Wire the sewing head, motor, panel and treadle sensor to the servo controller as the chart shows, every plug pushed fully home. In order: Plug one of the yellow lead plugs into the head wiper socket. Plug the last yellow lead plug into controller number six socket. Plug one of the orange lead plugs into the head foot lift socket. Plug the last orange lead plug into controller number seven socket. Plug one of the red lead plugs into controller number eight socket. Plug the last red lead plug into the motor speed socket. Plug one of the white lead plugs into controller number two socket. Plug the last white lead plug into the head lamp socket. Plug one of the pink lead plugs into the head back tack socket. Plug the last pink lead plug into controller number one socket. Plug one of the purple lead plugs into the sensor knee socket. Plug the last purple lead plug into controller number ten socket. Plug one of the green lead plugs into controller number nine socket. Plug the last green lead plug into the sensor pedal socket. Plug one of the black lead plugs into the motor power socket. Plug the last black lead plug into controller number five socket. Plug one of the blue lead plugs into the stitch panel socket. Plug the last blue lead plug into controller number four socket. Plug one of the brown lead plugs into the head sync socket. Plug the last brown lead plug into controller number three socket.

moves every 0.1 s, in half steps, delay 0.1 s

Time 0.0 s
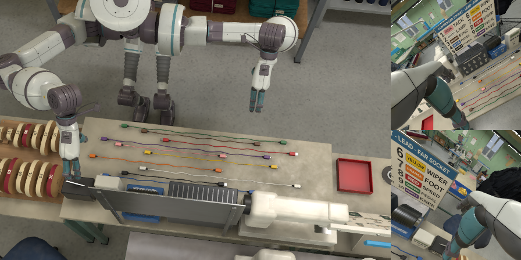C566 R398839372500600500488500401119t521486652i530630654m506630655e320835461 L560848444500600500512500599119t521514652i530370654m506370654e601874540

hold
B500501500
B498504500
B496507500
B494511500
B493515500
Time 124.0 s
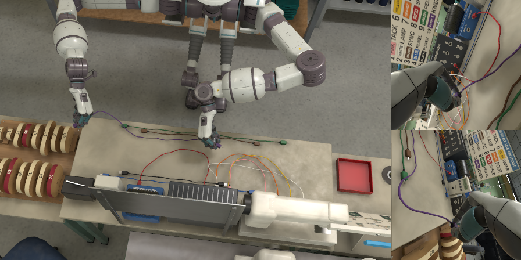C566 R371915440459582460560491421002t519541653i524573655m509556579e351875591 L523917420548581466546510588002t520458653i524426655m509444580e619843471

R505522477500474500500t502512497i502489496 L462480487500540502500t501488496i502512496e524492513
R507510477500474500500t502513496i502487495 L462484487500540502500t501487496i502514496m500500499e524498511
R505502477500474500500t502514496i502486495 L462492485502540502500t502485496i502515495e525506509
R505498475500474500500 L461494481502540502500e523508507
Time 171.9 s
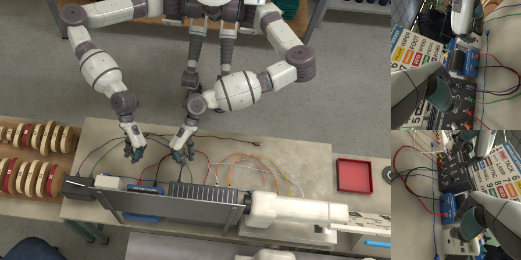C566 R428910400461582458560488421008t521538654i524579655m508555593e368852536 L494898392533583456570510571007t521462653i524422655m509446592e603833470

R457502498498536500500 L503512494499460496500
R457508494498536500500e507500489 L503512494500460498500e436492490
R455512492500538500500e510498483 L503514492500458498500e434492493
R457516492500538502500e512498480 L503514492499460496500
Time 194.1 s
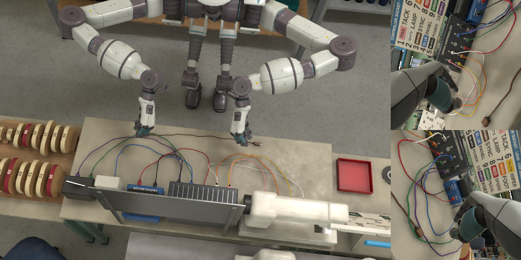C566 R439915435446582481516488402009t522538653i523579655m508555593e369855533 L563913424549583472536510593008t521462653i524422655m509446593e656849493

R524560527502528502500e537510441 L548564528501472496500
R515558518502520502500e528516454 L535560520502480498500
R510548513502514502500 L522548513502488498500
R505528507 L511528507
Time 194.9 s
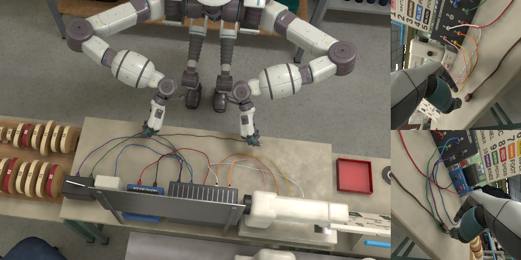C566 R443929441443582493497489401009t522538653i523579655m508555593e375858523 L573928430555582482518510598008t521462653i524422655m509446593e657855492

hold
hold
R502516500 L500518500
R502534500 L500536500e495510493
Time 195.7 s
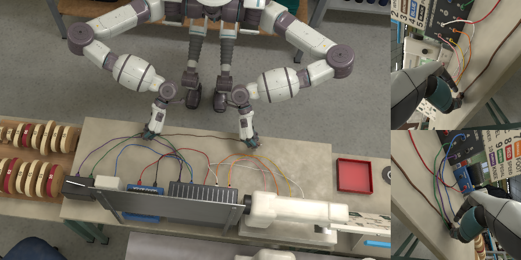C566 R443938440442581493497490401009t522538653i523579655m508555593e376862521 L573937430555582482517510598008t521462653i524422655m509446593e655858490

R500508502e502504498
Re500506500 L500508502
Lt502502501
hold
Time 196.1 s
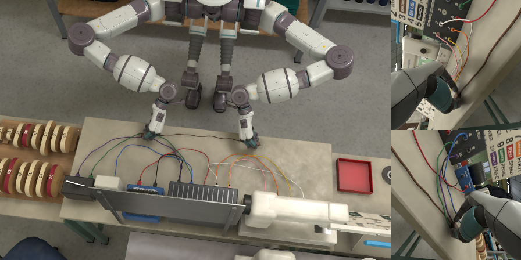C566 R444938441442582493497489401008t521539653i523579655m508555593e376862520 L573938430555582482517510598008t520462653i524422655m509446593e655859490

Rt501498500 Lt502501501
Lt503502501
Rt501502501i500496500 Lt502499501i500504500
Rt501503501i501494500 Lt502496500i500506500
Ri501494500 Lt502495500
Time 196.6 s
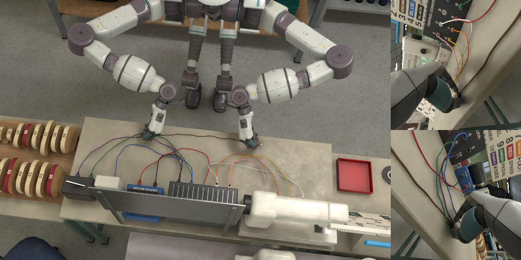C566 R444938441442582493497490401006t520540653i523577655m508555593e376862520 L573938431555582482517510598005t520460653i524424655m509446593e655859489

Rt501506500i501494500 Lt502495500i501504500
Rt501504499i500496499 Lt502497499i501504499
Rt502509498i501491498m500500497 Lt502494498i501507497m500500497
Rt503513496i502487496m500499496 Lt503490497i502511496m500501496
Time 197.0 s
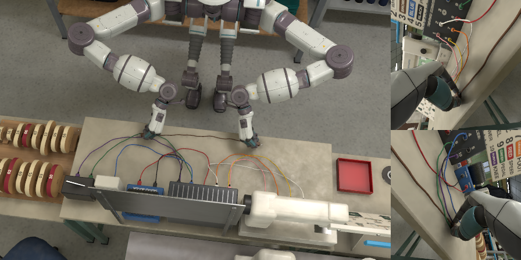C566 R444938441443582493497490401002t520541654i524574656m508555593e376862520 L573938431555582482517510598003t520459653i524427656m509446593e655859489

Li501509497
R500498498m500500496 L500498498m500500496
R502490498m500500496 L498490498m500500496
R504476499t502511498i502489497m500500496 L496476501t503492498i501507498m500500496
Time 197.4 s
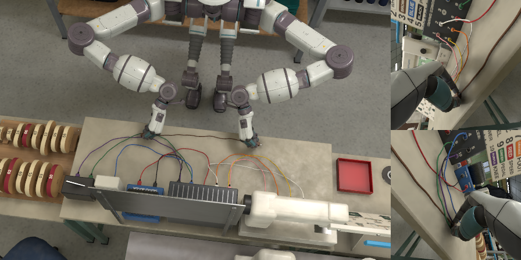C566 R444937441443582493497490401001t520542653i524573656m508554587e376862520 L573937430555582482517510598002t520459653i524427655m509446587e655859490

R508460501t501508499i501492498m500500496 L492460503t502495499i501504499m500500496
R508462503t502507498i501493498m500500496 L492460503t501496499
R506478501m500501498 Lm500499498
L500496500i500504499
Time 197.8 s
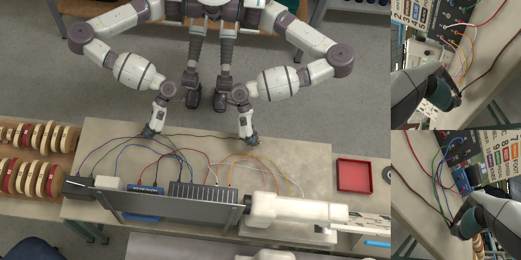C566 R445931441443582493497489401001t520542654i524573656m508554583e376860521 L572931431555582482517510598002t521459653i524427655m509446583e655856490

Rm500500501 Lm500499500
hold
hold
R506476499500498500500t501509498i501492497e502482502 L500488500500504500500t501494498i501506498m500500501
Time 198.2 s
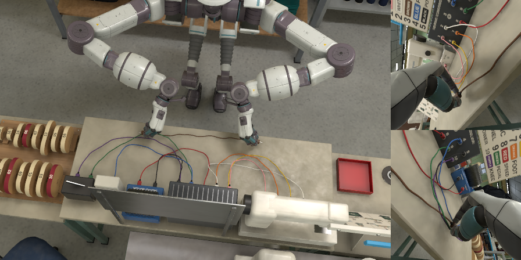C566 R445931441443582493497490401002t521542654i524573656m508555583e376860521 L572931431555582482517510598003t521459653i524427655m509445583e655856490

R516450498500492500500t501510498i501491497m500500499e503466506 L500476498500508500500t501493498i501507498m500500499
R529424494500486500500t501511497i501490497m500501497 L499464496500514500500m500500498
R541414491502480500500t502510498 L501460496500520500500m500500497e526482531
R552408483500472500500m500501497 L500454488500528500500t501492498i501508498
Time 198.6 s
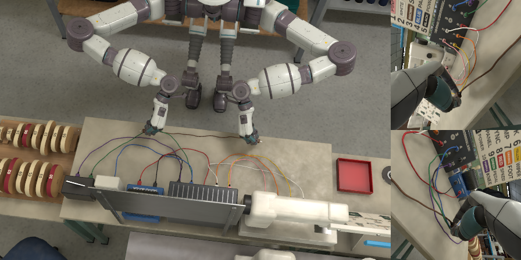C566 R449920440443582489504490401002t520542654i524573655m508555581e377853522 L572926430554581478524510596003t521459653i524427655m509445582e659854494

R560416478500466500500t502510497i502489497e510460503 L500460482500534500500m500499498
R563432474500464500500t502512496i502488496e512466498 L499470476500538500500t501490498i501509497
R565448469502462500500t502514496i502486496e511478494 L501476474500538502500t502489497i502511496
R564464465502462498500t502515496i502485495e511488492 L500482472500538502500t502487497i502512496m500500499e542530541
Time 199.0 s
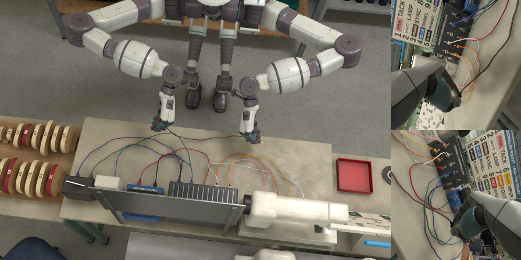C566 R464903433447581475531491405002t520542654i524573655m508556579e380846521 L571917425546581464550509586003t520459653i524428655m509444579e667853503

R562476466500462498500t502517495i502484494m500500499e509494491 L500488470500540502500t502486496i502513496e540542541
R560484464500462498500t503518495i503482494e509502489 L500494468500540500500t502484495i502515495
R560490464500460498500e509504489 L500494466500540502500t502485495
R560492462500460498500e510502487 L499494464500540502500
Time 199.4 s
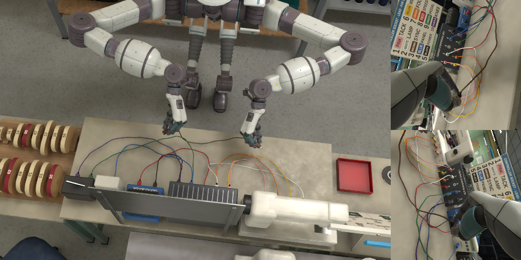C566 R475899427455582464552491415001t520543654i524573655m508556579e383845518 L570915419537581455569509572002t520458653i524427655m509444579e673858510

R559492460500460498500 L499494462500540502500
R559492456500460498500 L501496460500540502500
R558496454500460498500 L500500458502540502500
R558496450500462498500e521506475 L498498454502540500500
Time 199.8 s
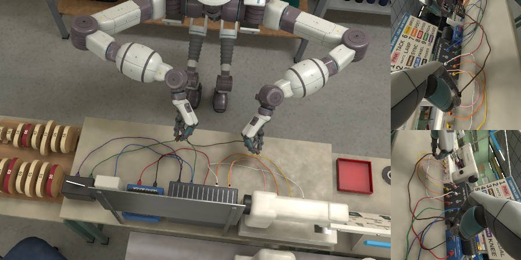C566 R488897418467582453574491433001t520543654i524573656m508556579e386845514 L569914411522581447586509550002t520458653i524427655m509444579e675859513

R557498446500462498500e527500472 L495498450500540500500
R557498442502462498500 L497500444500540502500
R554500436502462498500 L498500438500538502500
R553504426500462498500 L497504430502538502500e472526455
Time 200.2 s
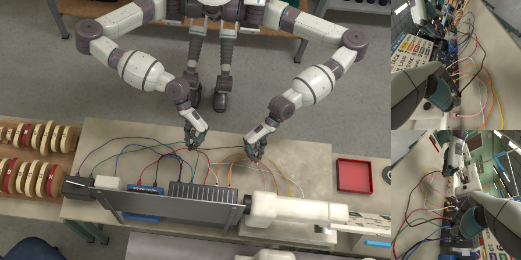C566 R501896406480582447589492455001t520543654i524573656m508556579e393845507 L568914400507582443597508524002t520458653i524427655m509444579e673858509

R550510419500462498500 L492506420502538502500
R541512414500468498500 L491510414500532502500
R531512415500476498500e552534451 L489510417498524502500
R519512431500486498500 L491512435498516500500
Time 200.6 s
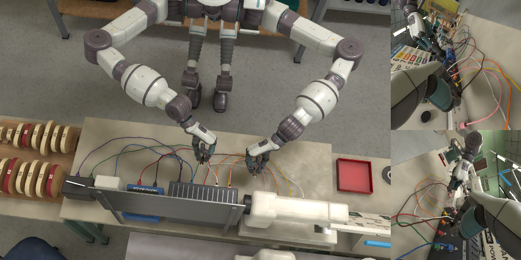C566 R511897390494583444597491477001t520543654i524573656m508556579e404851496 L566915384493582443600509500002t520458653i524427655m509444579e664865497

R510506452498492498500 L494508452
R503506475 L497504476
L499498492500500500500t502488497i502513496
Rt503516495i503484495 Lt501492498i501509497
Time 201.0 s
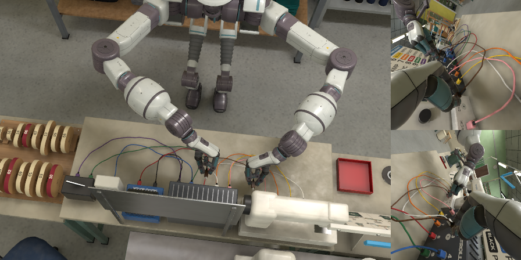C566 R513899381498582443598490483001t520543654i524573656m508556579e408855493 L565916375490582444599509495002t520458653i524427655m509444579e660868493

Rt502511497i502489497 Lt501494499i501507498
Rt502509497i501491497
hold
hold
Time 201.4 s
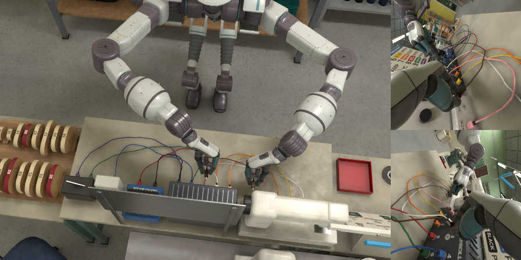C566 R513899381498582443598490482002t520542654i524573656m508556579e408855493 L565916375489582444599509495003t520459653i524427655m509444579e660868493

L500500500
R500502500t502511497i501490497 L500504500t501492498i501508498
R497522494500502500500t503512497i502489497 L501524494t501491497e495504495
R494546487502504500500 L502546486i502509497e493510493
